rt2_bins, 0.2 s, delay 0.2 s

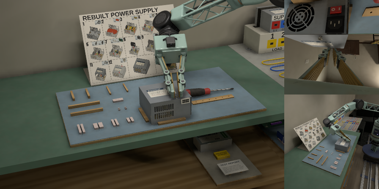R 995 81 122, -24 89 -39, -97 -24 4, 14. Base. Camera 802 1435 816, 20 -86 -46, -98 -21 -3

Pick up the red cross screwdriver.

0 128 127 142 128 128 128 234 128 128 128
